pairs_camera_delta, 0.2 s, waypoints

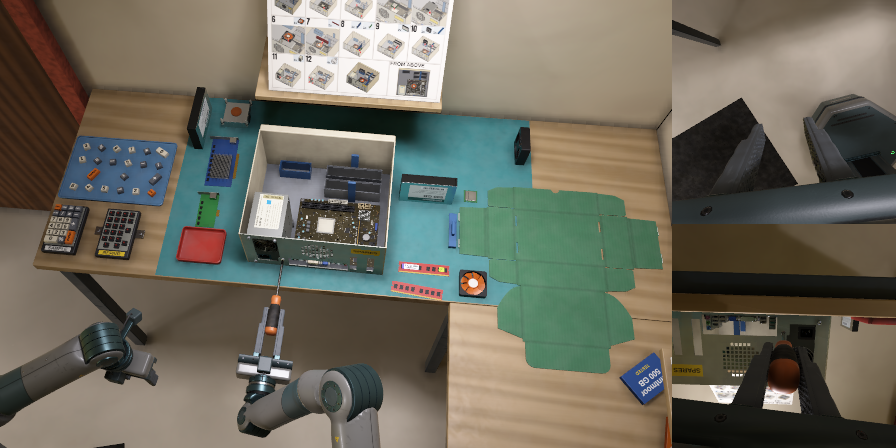R -155 224 1581, 11 -87 49, -99 -15 -4, 29. L -444 347 1444, 1 45 89, 97 20 -11, 50. Base. Camera 2401, -1 -45 -89

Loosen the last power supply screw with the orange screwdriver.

R: position x=+2 y=-2 z=+1 rotation rx=-4.3 ry=+34.9 rz=-18.2 grip=-9 | L: position x=+0 y=+0 z=+1 | base forward=+0 left=+0 turn_left=+0.0
